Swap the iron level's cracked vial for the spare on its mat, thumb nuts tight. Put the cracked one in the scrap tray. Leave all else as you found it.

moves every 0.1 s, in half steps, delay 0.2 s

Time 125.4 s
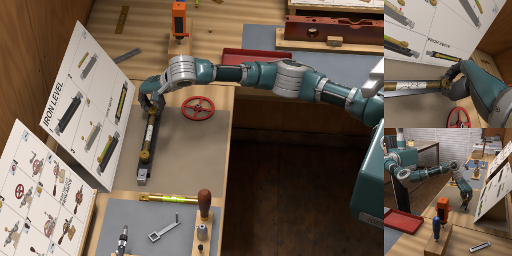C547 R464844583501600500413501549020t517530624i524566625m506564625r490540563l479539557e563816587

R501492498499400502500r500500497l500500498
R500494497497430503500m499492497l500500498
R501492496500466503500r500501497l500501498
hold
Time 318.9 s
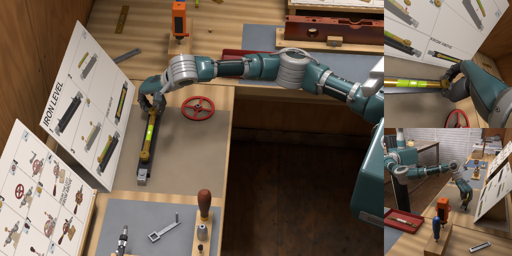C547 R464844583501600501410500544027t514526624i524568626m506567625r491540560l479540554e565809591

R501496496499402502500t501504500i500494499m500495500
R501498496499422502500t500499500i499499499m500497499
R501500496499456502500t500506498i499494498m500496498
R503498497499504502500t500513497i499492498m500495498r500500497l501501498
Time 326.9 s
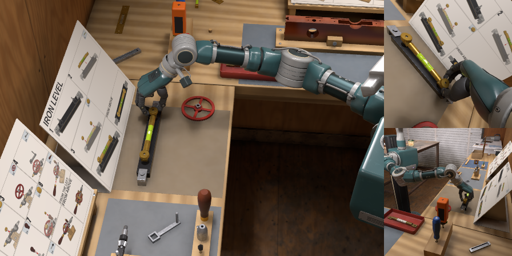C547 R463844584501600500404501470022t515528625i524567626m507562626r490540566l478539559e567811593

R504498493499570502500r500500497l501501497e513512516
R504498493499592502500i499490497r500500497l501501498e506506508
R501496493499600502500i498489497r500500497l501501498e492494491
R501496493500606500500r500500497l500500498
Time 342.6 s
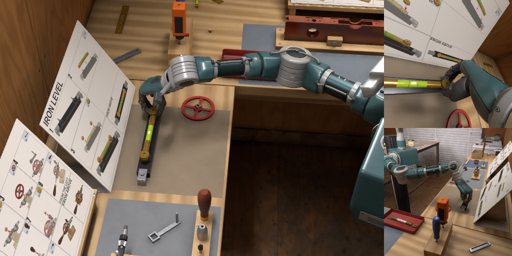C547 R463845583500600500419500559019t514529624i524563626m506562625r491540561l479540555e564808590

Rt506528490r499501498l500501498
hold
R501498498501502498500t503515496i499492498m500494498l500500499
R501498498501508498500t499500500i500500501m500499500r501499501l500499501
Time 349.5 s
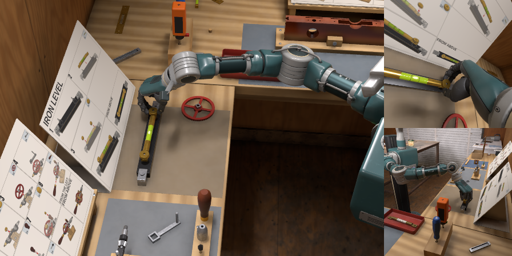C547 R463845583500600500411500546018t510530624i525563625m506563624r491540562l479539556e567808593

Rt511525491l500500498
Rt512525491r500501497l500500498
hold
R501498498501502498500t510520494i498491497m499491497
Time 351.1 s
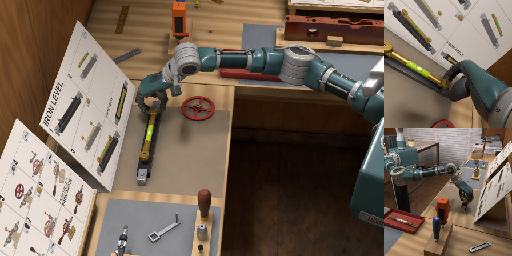C547 R463845583501600500400501503024t515527625i524566626m506566626r490540565l479539559e568810595

R503498497500524500500t500504499i500497499m500500499
R503500497498560499500t500514496i499492497m500496497r500500499l500501499e503488503
R503498497500580500500t502524492i498487496m500490495r500500497l500500498
R501498498502586501500t505530489i497484495m499486494l501500497
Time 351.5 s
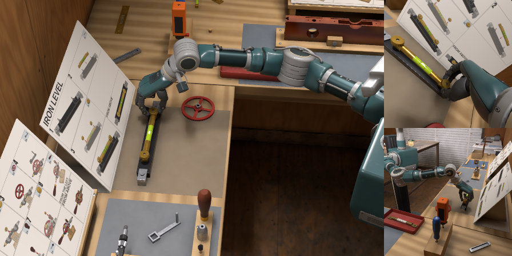C547 R463845583500600500400500497022t515528625i524565626m506564625r490540566l479539559e568811595

R500498497500588500500r500500497l501500497
R501498498500584500500t511528490m499485494r500500497
R501496498500556500500m500487494l500500498
R501496498t515528489r500501497l500500498
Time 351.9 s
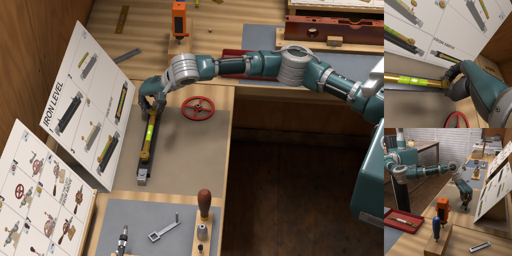C547 R463845583500600500415500553017t508531624i525562625m506562625r490540562l479539556e566808593

hold
Rt517528489r500501497l500501498
hold
R500498497502498501500t509515496i498493497m499493497r500500499e497492497
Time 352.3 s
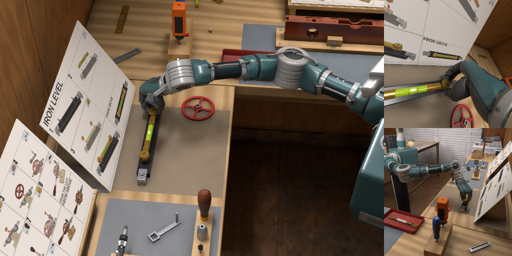C547 R463845583500600500425500566016t507531623i525562625m507562625r490541559l479539554e563807589

R501498498500494500500t499500500i500499500m500499500r500500501l500499501
R503498497500492500500t500499500i500501500m500501500
R503498497500492500500t500499500i500502500m500502500r500500501
R503488497t500499500i500502500m500502500
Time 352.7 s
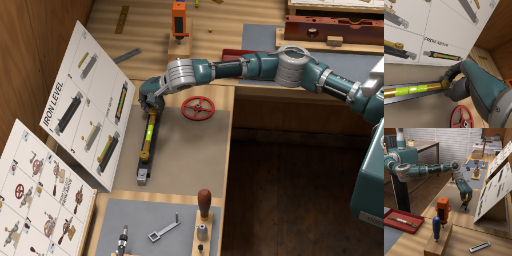C547 R463845583500600500423500564019t507529624i525563626m507563625r490541558l478539553e564806589

R503470497t500498500i500502500m500503500
R507452495500498500500t502495500i499505500m500505500r500500501l501500501
R516438493500494500500t505491500i499510500m500510500r500500504l500500503
R536432494501488498500t506487500i499514500m500514500l500500503
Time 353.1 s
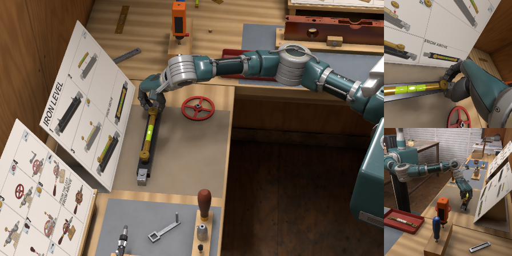C547 R463841583500600500421500562024t507527624i525566626m507566625r490541559l478539554e564805590

R559428492501480498500t505486500i499514500m500514500r500500504l500500503
R576428491500472500500
R583428489500470500500t502495500r500500502l501500502e563478559
R583430489500470500500r500500502
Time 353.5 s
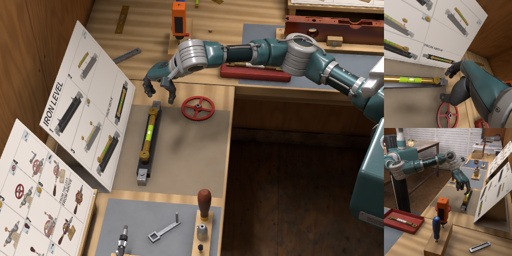C547 R472828582500600500415500553055t513512624i524582626m507582625r490540563l478539557e568800595

R580434486501470498500
R568444487500474497500l500500501
R553456490498480499500
R532472493498488499500
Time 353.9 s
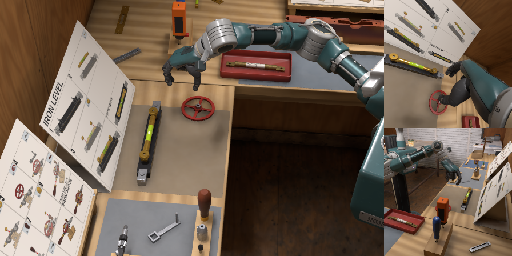C547 R488814581499600501406499534060t515509624i524584626m507584625r490540566l479539559e580796606

hold
hold
R500500497
hold
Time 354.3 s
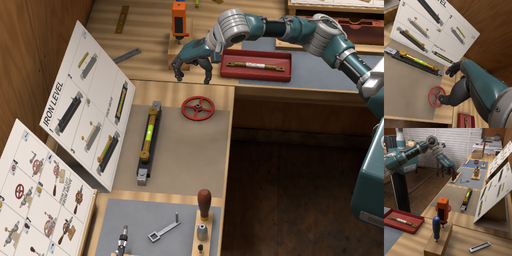C547 R493810580500600500404500528060t515509624i524584626m507584625r490540566l479539560e585794609

hold
hold
hold
hold
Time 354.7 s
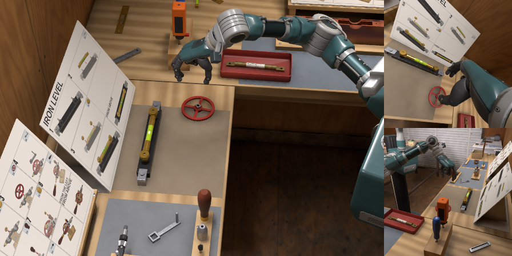C547 R493810580500600500404500528060t515509624i524584626m507584625r490540566l479539560e585794609

hold
hold
hold
hold
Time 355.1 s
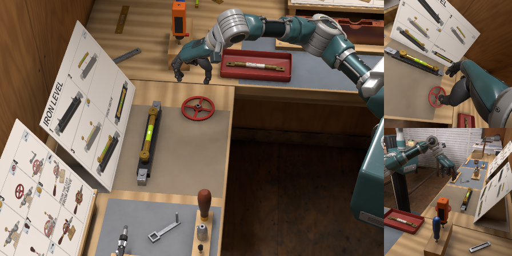C547 R493810580500600500404500528060t515509624i524584626m507584625r490540566l479539560e585794609

done
